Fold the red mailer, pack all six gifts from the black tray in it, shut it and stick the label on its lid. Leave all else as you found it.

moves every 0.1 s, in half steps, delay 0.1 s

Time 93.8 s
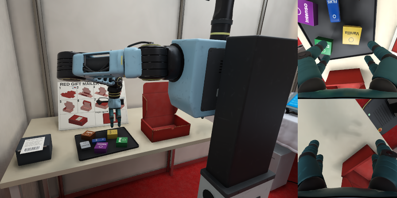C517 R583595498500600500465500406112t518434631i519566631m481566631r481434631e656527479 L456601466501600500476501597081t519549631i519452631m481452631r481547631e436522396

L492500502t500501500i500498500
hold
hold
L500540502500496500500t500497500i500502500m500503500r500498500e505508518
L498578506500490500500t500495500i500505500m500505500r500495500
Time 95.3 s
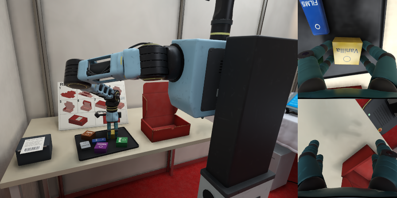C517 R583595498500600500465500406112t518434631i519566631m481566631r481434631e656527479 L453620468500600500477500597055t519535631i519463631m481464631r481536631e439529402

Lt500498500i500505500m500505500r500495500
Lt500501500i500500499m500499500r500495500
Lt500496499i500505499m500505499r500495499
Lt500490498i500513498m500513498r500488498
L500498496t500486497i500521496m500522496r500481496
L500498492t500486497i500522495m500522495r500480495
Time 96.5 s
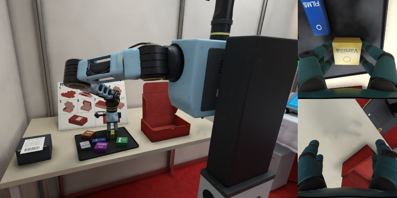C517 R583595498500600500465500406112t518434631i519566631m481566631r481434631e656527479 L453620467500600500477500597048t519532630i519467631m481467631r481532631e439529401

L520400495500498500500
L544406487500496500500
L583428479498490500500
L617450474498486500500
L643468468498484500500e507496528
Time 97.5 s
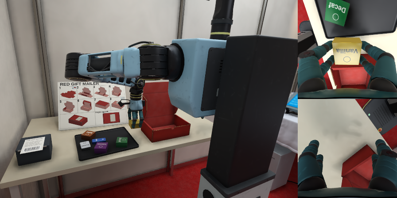C517 R583595498500600500465500406112t518434631i519566631m481566631r481434631e656527479 L488600460499600500463500593048t519532630i519467631m481467631r481532631e439523406

L645496531
L636502550
L624508568e595518603
L606514581
L581524593
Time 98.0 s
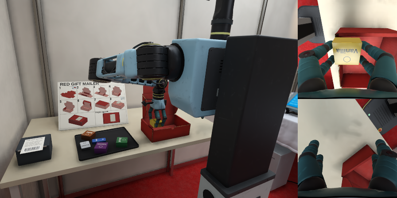C517 R583595498500600500465500406112t518434631i519566631m481566631r481434631e656527479 L517599467499600499458500591048t519532630i519467631m481467631r481532631e454528427

L559536600
L537552583
L520568559
L509580532
L502582512
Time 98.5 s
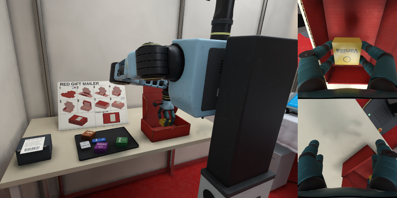C517 R583595498500600500465500406112t518434631i519566631m481566631r481434631e656527479 L529607484500600499458501591048t519532630i519467631m481467631r481532631e471533439

L498568502
L496546500
L496526498
hold
hold
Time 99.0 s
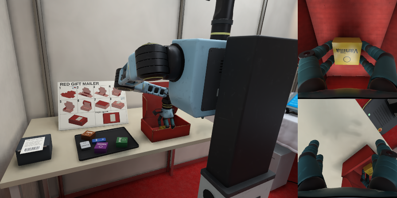C517 R583595498500600500465500406112t518434631i519566631m481566631r481434631e656527479 L529620486500600500458500591048t519532630i519467631m481467631r481532631e475539439

L498500498
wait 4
L498498498
hold
hold
L498498498t500494499i500510498m500511498r500490498
L498492498t500499500i500499500m500499500r500499500
L498474498t500502500i500498500m500498500r500502500
L498452496t500504500i500496500m500496500r500504500
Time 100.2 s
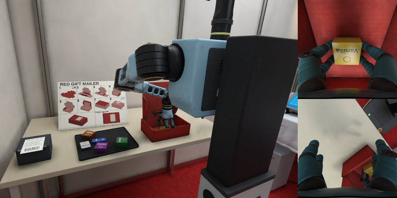C517 R583595498500600500465500406112t518434631i519566631m481566631r481434631e656527479 L529620486500600500458500591050t519532630i519466631m481466631r481532631e475539438

L496430490t500511500i500491500m500491500r500511500
L493414478t500518500i500484500m500483500r500518500
L482416445t500513500i500488500m500488500r500514500
L471426415i500493500r500508500
L445444396t500501500r500502500
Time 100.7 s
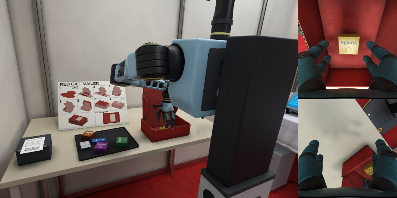C517 R583595498500600500465500406112t518434631i519566631m481566631r481434631e656527479 L528607483500600501458499591080t519549631i519452631m481452631r481547631e469533438

L421458393
L395472401
L377484410496502500500
L362494420496508502500e404468379
L356500425498518502500
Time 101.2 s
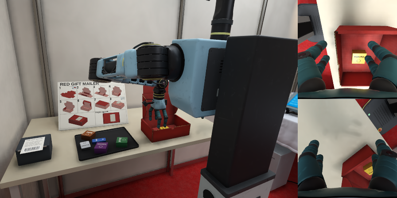C517 R583595498500600500465500406112t518434631i519566631m481566631r481434631e656527479 L513599464500600501459499591083t519550631i519450631m481450631r481549631e450527423

L352504431498530502500
L350508435498540500500
L348510439498546500500
L354510443498546500500
L393508459500534502500
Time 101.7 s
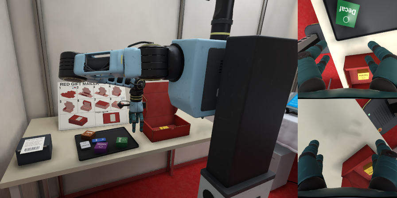C517 R583595498500600500465500406112t518434631i519566631m481566631r481434631e656527479 L484599451501600501477500597083t519550631i519450631m481450631r481549631e436522395

L439504474
hold
hold
hold
hold
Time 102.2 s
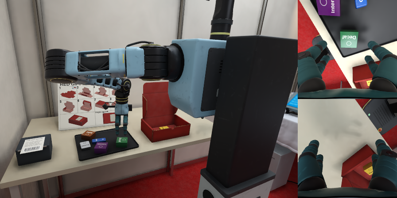C517 R583595498500600500465500406112t518434631i519566631m481566631r481434631e656527479 L470601446500600500492500600083t519550631i519450631m481450631r481549631e434520383

L500540502t500494500i500505500m500505500r500495500
L498578504
L498600504t500494500i500505500m500505500e507528540
L498594502t500494500i500505500m500505500r500495500
L500572500t500494500i500505500m500505500r500495500
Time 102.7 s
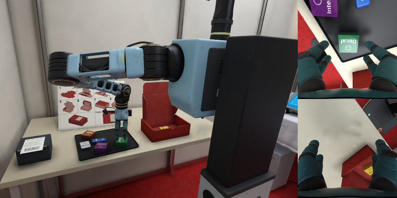C517 R583595498500600500465500406112t518434631i519566631m481566631r481434631e656527479 L470610447500600500492500600073t519544631i519455631m481454631r481545631e435523386

L502548498t500494500i500505500m500505500r500495500
L502526498t500495500i500505500m500505500r500495500
L500512498t500495500i500505500m500505500r500495500
Lt500495500i500505500m500505500r500495500
Lt500495500i500505500m500505500r500495500
